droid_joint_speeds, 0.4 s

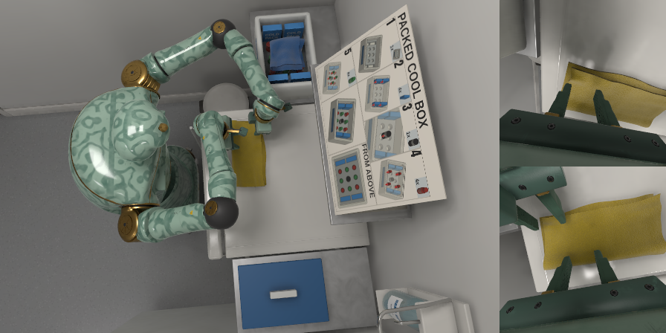R joints 141 3 -101 114 -109 89 -99, 435 47 64, 35 2 -94, 4 -100 0, 41. L joints 122 26 -94 94 -107 117 32, 515 97 57, -17 0 -98, 5 -100 -1, 41. Torso joints 156. Base. Camera 470 -306 1277, 1 21 -98, 100 -5 0

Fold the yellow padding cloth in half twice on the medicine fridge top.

[-0.05, -0.33, 0.00, -0.38, 0.03, 0.00, -0.05, 0.63, 0.00, -0.01, 0.00, 0.00, 0.00, 0.00, -0.03, 0.63, 0.000, 0.000, 0.000, 0.000]
